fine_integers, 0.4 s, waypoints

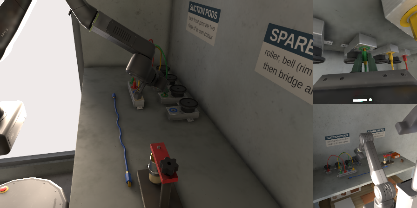R 768 26 61, 61 46 -65, -60 80 0, 14. Base. Camera 497 -794 483, 24 83 -50, 97 -25 6
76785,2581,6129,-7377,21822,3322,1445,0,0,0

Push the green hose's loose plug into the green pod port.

76634,2608,3667,-7393,21856,3342,0,16,-2,2
